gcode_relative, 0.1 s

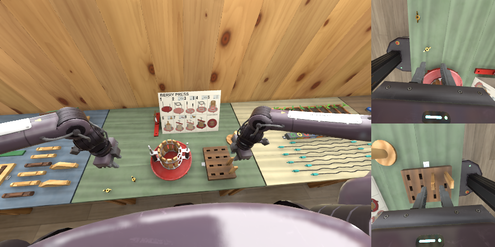R 370 -290 168, 0 0 -100, -100 2 0, 29. L 378 284 221, 1 0 -100, 100 -3 1, 34. Base. Camera 131 -8 779, 61 -6 -79, -10 -99 0

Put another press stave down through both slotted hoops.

T1 G91 G1 X-0.3 Y0.3 Z-4.3
